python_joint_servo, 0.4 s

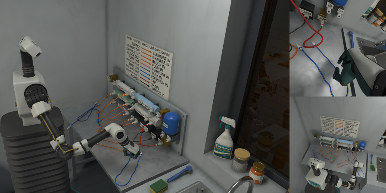R joints 15 35 97 28 -81 26, 490 -416 920, -8 13 -99, 93 -34 -12, 5, tips 18 33 106, 18 62 107, 6 43 74, -10 40 66, -21 39 59. Torso joints 397. Base. Camera -20 -1599 1970, 40 81 -44, 91 -42 5
arm.servo_j([0.262, 0.603, 1.699, 0.491, -1.413, 0.452])
arm.gripper.move(0.005)
arm.move_thumb(0.018, 0.033, 0.106)
arm.move_index(0.018, 0.062, 0.107)
arm.move_middle(0.006, 0.043, 0.074)
arm.move_ring(-0.010, 0.040, 0.066)
arm.move_little(-0.021, 0.039, 0.059)
torso.move(0.397)
base.move(0.000, 0.000, 0.000)

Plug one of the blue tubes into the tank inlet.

arm.servo_j([0.268, 0.589, 1.709, 0.471, -1.435, 0.451])
arm.move_middle(0.006, 0.043, 0.075)
arm.move_ring(-0.010, 0.041, 0.065)
base.move(0.010, -0.060, 0.145)
